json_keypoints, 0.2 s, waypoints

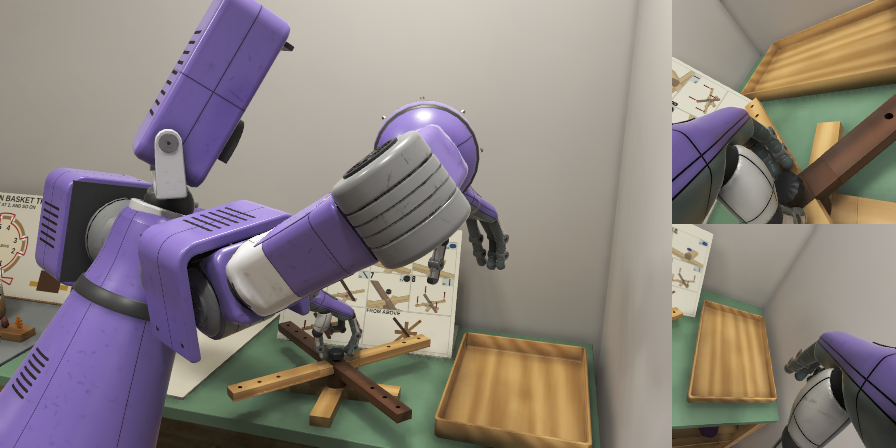R 404 -267 380, 0 0 -100, 100 0 0, 96, tips 15 -12 123, 21 106 124, 4 106 125, -13 107 122. L 469 90 95, 0 0 -100, -96 29 0, 41, tips 15 -19 124, 24 -75 125, 6 -75 126, -10 -40 66. Base. Camera -340 -862 699, 62 74 -26, 76 -65 0
{"right": {"points": [404.4, -266.7, 500.1, 346.2, -266.8, 380.2, 462.2, -266.6, 380.0], "thumb": [14.9, -12.0, 123.1], "index": [21.1, 105.6, 124.2], "middle": [4.0, 106.3, 125.3], "ring": [-12.5, 106.7, 121.6]}, "left": {"points": [469.2, 90.7, 215.2, 440.2, 99.0, 95.1, 498.5, 81.5, 95.2], "thumb": [15.0, -18.8, 124.1], "index": [23.7, -74.6, 125.4], "middle": [5.9, -74.8, 125.5], "ring": [-10.2, -39.9, 65.8]}, "base": [0.0, 0.0, 0.000]}

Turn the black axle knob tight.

{"right": {"points": [404.4, -267.1, 500.3, 346.3, -267.1, 380.4, 462.3, -266.9, 380.2]}, "left": {"points": [470.1, 89.4, 215.8, 441.0, 83.2, 95.6, 500.5, 95.1, 95.9], "thumb": [14.7, -18.4, 124.1], "index": [23.7, -75.0, 125.4], "middle": [5.8, -75.6, 125.3], "ring": [-10.2, -40.2, 65.3]}, "base": [0.0, -0.1, 0.000]}
